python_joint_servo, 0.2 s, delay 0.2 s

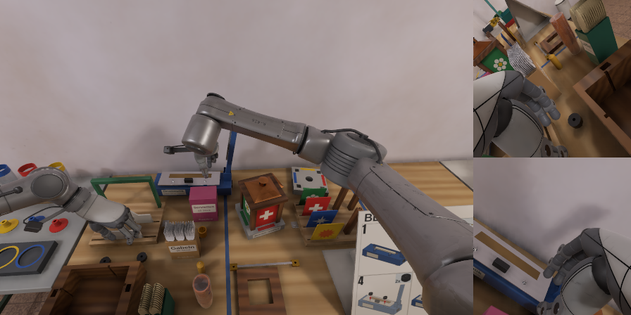R joints 71 24 -58 83 -142 87 -111, 675 42 168, -1 0 -100, 100 -7 -1, 32, tips 15 27 134, 26 75 135, 6 75 135, -11 43 72. L joints 41 75 -54 117 107 -58 -59, 495 288 93, 0 0 -100, 13 99 0, 36, tips 14 -25 134, 25 -77 135, 7 -77 135, -11 -43 71. Torso joints 760. Base. Head -6 40. Camera 141 -6 668, 76 -8 -65, -10 -100 0
right.servo_j([1.245, 0.419, -1.009, 1.452, -2.470, 1.523, -1.932])
right.gripper.move(0.032)
right.move_thumb(0.015, 0.027, 0.134)
right.move_index(0.026, 0.075, 0.135)
right.move_middle(0.006, 0.075, 0.135)
right.move_ring(-0.011, 0.043, 0.072)
left.servo_j([0.716, 1.302, -0.937, 2.041, 1.871, -1.014, -1.028])
left.gripper.move(0.036)
left.move_thumb(0.014, -0.025, 0.134)
left.move_index(0.025, -0.077, 0.135)
left.move_middle(0.007, -0.077, 0.135)
left.move_ring(-0.011, -0.043, 0.071)
torso.move(0.760)
base.move(0.000, 0.000, 0.000)
head.move(-0.098, 0.701)

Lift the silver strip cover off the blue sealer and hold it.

right.servo_j([1.259, 0.235, -1.044, 1.148, -2.549, 1.375, -1.954])
right.move_thumb(0.015, 0.026, 0.134)
right.move_index(0.026, 0.075, 0.136)
right.move_ring(-0.011, 0.044, 0.071)
left.servo_j([0.715, 1.301, -0.937, 2.041, 1.870, -1.012, -1.028])
torso.move(0.761)
